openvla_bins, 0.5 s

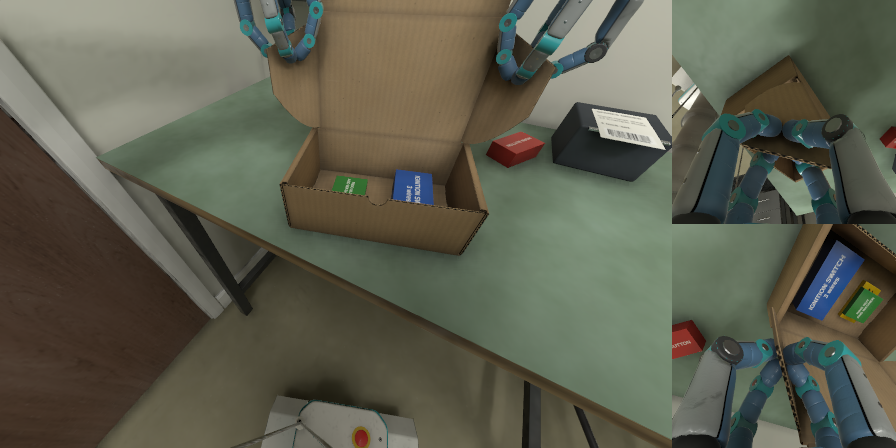R 198 -161 262, -19 61 77, -84 -51 19, 10, tips 0 -13 122, 7 0 119, 0 10 121, -8 0 119. L -54 -207 297, 19 69 70, 4 -71 70, 2, tips 0 8 119, 12 0 121, 0 -7 119, -10 0 120. Base. Head 8 48. Camera 1066, 0 -67 -74

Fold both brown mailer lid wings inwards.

112 128 127 122 179 205 0 128 125 130 130 128 129 128 131 130 125 128 129 143 135 122 115 67 50 0 128 128 128 128 128 128 128 128 128 127 128 128 128 128 128 128 128
